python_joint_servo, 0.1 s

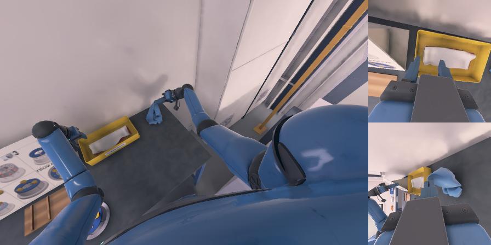R joints 7 42 48 59 -74 -23, 746 -108 169, 36 79 -49, 31 -60 -74, 2. L joints 17 28 90 4 -97 -1, 640 369 167, 36 4 -93, 25 -97 5, 48. Torso joints 745. Base. Camera 98 -28 811, 54 -22 -81, -38 -92 0
right.servo_j([0.118, 0.735, 0.837, 1.037, -1.299, -0.407])
right.gripper.move(0.002)
left.servo_j([0.292, 0.489, 1.578, 0.064, -1.697, -0.010])
left.gripper.move(0.048)
torso.move(0.745)
base.move(0.000, 0.000, 0.000)

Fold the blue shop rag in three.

right.servo_j([0.119, 0.738, 0.814, 1.042, -1.291, -0.426])
left.servo_j([0.293, 0.483, 1.571, 0.064, -1.684, -0.012])
torso.move(0.769)
